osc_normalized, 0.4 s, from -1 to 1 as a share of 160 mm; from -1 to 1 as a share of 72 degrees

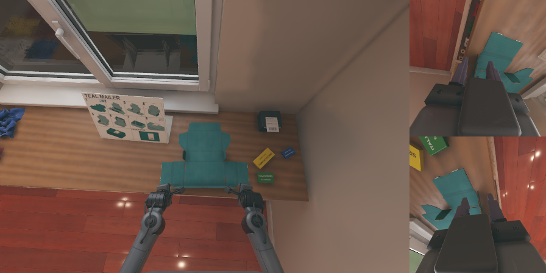R 270 -182 819, 24 0 -97, -96 15 -24, 44. L 270 183 819, 25 0 -97, 96 16 24, 44. Base. Head 0 69. Camera 216 0 1720, 36 0 -93, 0 -100 0

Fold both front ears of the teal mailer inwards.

[0.055, 0.000, -0.178, 0.000, 0.000, 0.000, 0.06, 0.058, 0.001, -0.177, 0.000, 0.000, 0.000, 0.06, 0.000, 0.000, 0.000, 0.000, 0.000]
